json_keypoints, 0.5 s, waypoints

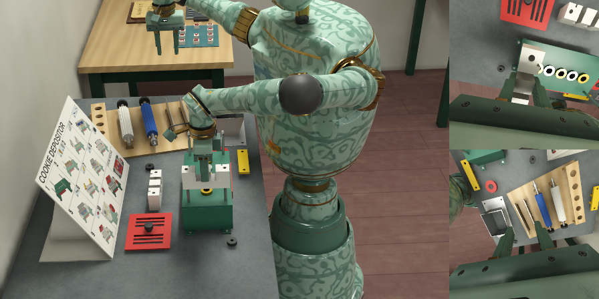R 310 -346 332, -1 1 -100, 86 -51 -1, 41. L 446 88 182, 0 1 -100, -52 -85 0, 31. Base. Camera 1082 1223 1125, -44 -71 -56, -84 54 -2
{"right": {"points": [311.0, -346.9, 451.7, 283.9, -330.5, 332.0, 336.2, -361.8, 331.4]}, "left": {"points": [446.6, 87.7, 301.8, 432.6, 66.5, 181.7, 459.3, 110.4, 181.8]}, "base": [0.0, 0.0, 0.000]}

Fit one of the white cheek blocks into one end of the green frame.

{"right": {"points": [311.3, -346.8, 451.6, 284.2, -330.4, 331.9, 336.4, -361.7, 331.3]}, "left": {"points": [445.7, 88.0, 254.3, 434.8, 71.6, 134.3, 455.5, 105.6, 134.4]}, "base": [0.0, 0.2, 0.000]}
